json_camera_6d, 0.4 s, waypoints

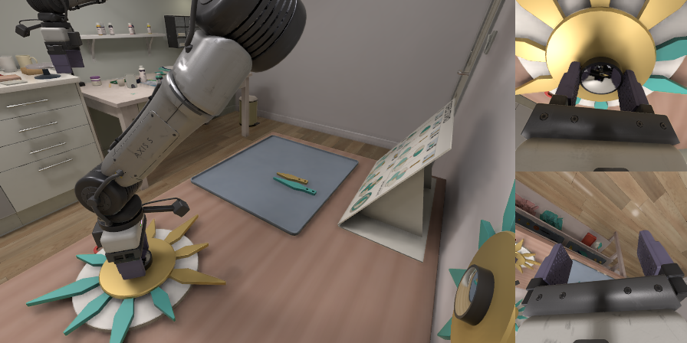R -578 -326 774, -2 86 52, -23 -51 83, 94. L -240 170 493, -2 86 52, 26 50 -82, 55. Base. Camera 451, 2 -86 -52
{"right": {"position": [-0.578, -0.326, 0.774], "rotation": [-0.972, 0.104, -0.210, -0.234, -0.506, 0.831], "gripper": 0.094}, "left": {"position": [-0.240, 0.170, 0.493], "rotation": [0.965, -0.116, 0.237, 0.263, 0.503, -0.823], "gripper": 0.055}, "base": [0.000, 0.000, 0.000]}

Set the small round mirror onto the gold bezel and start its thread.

{"right": {"position": [-0.578, -0.326, 0.774], "rotation": [-0.972, 0.104, -0.210, -0.234, -0.506, 0.830], "gripper": 0.094}, "left": {"position": [-0.241, 0.172, 0.496], "rotation": [0.998, 0.049, -0.036, -0.056, 0.515, -0.856], "gripper": 0.045}, "base": [0.000, 0.000, 0.000]}
